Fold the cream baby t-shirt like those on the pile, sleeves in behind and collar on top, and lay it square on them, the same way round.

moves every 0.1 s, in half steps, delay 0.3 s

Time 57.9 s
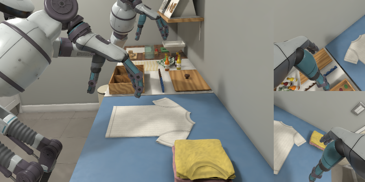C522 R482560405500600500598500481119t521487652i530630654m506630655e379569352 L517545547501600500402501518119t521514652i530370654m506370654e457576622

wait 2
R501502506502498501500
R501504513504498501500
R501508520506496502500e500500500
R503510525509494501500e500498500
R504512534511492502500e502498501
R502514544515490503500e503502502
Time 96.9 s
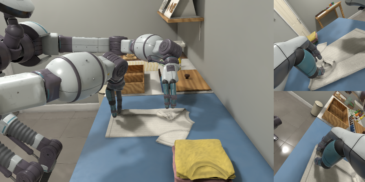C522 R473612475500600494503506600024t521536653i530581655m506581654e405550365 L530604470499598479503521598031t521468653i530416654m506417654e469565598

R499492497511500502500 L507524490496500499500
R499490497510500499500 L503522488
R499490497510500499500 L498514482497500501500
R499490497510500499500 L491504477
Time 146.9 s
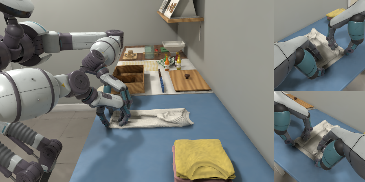C522 R473614455502597525597493523034t521531653i530586654m506585654e372548348 L473614480500597475405508529035t521470653i530415654m506415654e462558618

Rt500502500m500500501 Lt500498500m500500501
R506506499t500505500i500496500m500496500 L506506502t500495501i500504501m500503501
R511506498 L512504500t500495500
R516506498t500504500m500496500 L514504500t500495500i500505500m500504501
R516504498t500503500i500496500m500497501 L516506501t500495500i500506500m500504501
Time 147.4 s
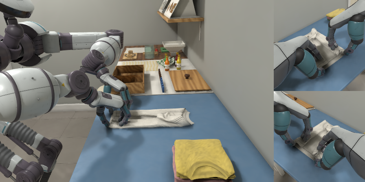C522 R474614455502597525597492523031t521532653i530585654m506584654e372548348 L474614480500597475405508530032t521468653i530415655m506416654e462558618

R514504500t500503500m500498501 L516504501i500507500m500504501
R513504499t500504500i500496500m500498501 L514504500t500496500i500506500m499503501
R510504499t500504500i500496500m500498501 L510504499t500495500i500507500m499503501
Rt500504500i500496500m500498501 Lt500495500i500507500m500503501
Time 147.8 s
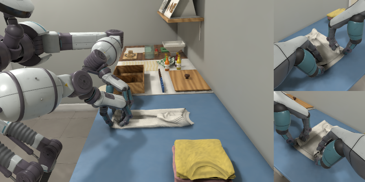C522 R477614455501597525597493523021t522537653i530580654m506577653e374547349 L477614480500597475405507529018t522462654i530423655m506425654e462558618

Rt499504500i500496500m500498501 Lt500494500i500507500m500503501
Rt499504500i500496500m499498501 Lt499494500i500507500m500504501
Rt500504500i500496500m499497501 Lt499494499i500507499m500504500
Rt500505500i500496500m500497501 Lt499493499i500507498m500505500
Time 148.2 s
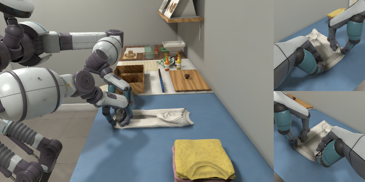C522 R478614455501597525597493523012t522541653i530575654m506573653e375547349 L478614480500597475405507529007t522457654i530431655m506429654e462558618

Rt500505500i500496500m500496501 Lt500494499m500499500
Rt500505500i500495500m500496501 Lt500496499m499500500
Rt500506500i500495500m500501500 Lt501490497i499508497m500502499
Rt500507500i500494500 Lt502484494i499513495m500505498
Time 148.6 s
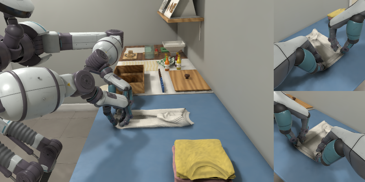C522 R478613455502597525597493523004t522545654i530571655m506570654e375547349 L478614480500597475405507529000t521454654i530435655m506433654e462558618

Ri500492499m500502500 Lt502482493i499514495m501505498
Rt500506498i500495498m500500501
Rt500513496i500491497m500497500 Lt502483494
Rt501520493i499487495m500494498
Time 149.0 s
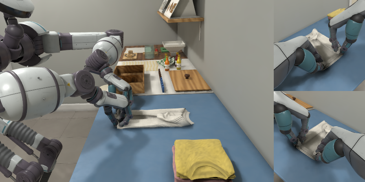C522 R478613455502597525597493523002t522547655i530569656m506569654e375547349 L478614480500597475405507529000t521452653i530435655m506435653e462558618

Rt502523492i499485494m500494498 L502504501
hold
Rt502522492
R506492499501500503500 L507488500501500503500
R513472499501500506500 L514470500501500506500
R520458499500500507500 L522458500500500507500e501464503
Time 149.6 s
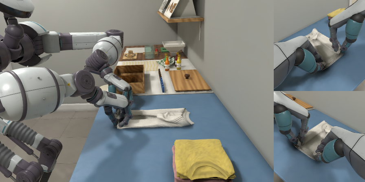C522 R478613455502597525597493523000t521548655i530568656m506568654e375547349 L478614480499597475405507529000t521452653i530436655m506435653e462558618

R523454498500500507500 L524456499500500507500
R524458499500500507500e522474510 L524458499500500507500
R526460500500500507500e524474511 L527458499500500507500
R529462500500500507500e526476512 L529460500500500507500
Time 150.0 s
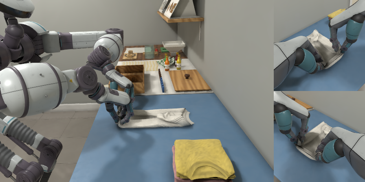C522 R481608455498597525597496523000t521548654i530568656m506568654e378544350 L481608480496597475404504529000t521452653i530436655m506436653e462553618

R532460499500500507500e526480512 L532460499500500507500
R533462497500500507500e528480516 L532464499500500507500
R534464498500500507500 L534464498499500504500
R536468500500500507500 L537466498499500504500
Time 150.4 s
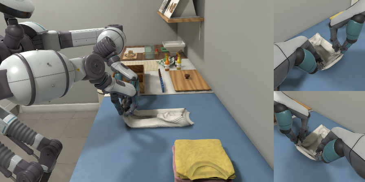C522 R486599455493596526597501523000t521548654i530568656m506568654e383539353 L486600480491596475404499529000t521452653i530436655m506436653e463548618

R534476498498500506500 L536474500500500507500
R540472497498500506500 L540470497500500507500
R540474497498500506500 L537474498500500507500
R526482500499500504500 L524482499
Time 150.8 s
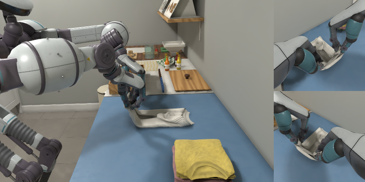C522 R492592454488596526597506523000t521548654i530568656m506568654e389536356 L493593480487596475405494529000t521452653i530436655m506436653e462544617

R512492500 L512492500
hold
hold
R517492499501500503500 L517492499501500503500
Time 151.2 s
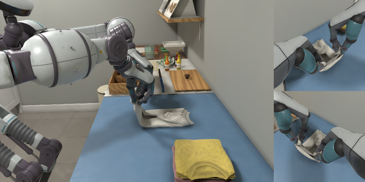C522 R499588454484595525597510523000t521548654i530568655m506568654e394535359 L499588479483595475405490529000t521452653i530436655m506436653e463543616

R537484498501500506500 L536486500501500506500
R549482498500500507500 L549482498500500507500
R549488498500500507500 L550488499500500507500
R547490497500500507500 L549488498500498507500e508494481
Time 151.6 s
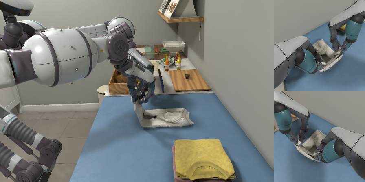C522 R501587454483595526597511523000t521548654i530568655m506567654e397534360 L501587479482595476405489529000t521452653i530436655m506436653e464542615

R546492499500500507500 L546492499500498507500e508496481
R546496499500500507500e538492529 L546496499498500506500e508498481
R547502497500500507500e538496529 L546502499498500506500
R547504497498500506500e537498531 L547506497500500507500
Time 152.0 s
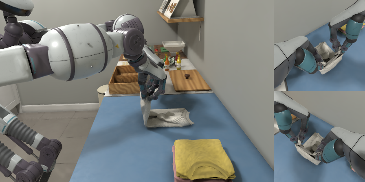C522 R511584454478594526596516523000t521548654i530568655m506567654e405534366 L511584479477594476406484529000t521452653i530436655m506436653e465541611

R546508499498502506500e540500533 L547508497500500507500
R546508499499502504500 L547508497498500506500
R542522498500500507500 L540524500500500507500
R544518498500500507500 L544520498500500507500
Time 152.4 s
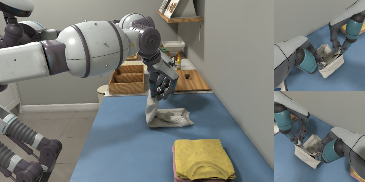C522 R520584453473593526595521523000t521548654i530568655m506567654e413533373 L520585479471593476407479529000t521452653i530436655m506436653e467541607

R544522498500500507500 L543524499501500506500
R540526500501500506500 L540526497501498506500
R539530499499500504500 L539528499500498507500
R537532498498500506500e534512536 L536532500500500507500
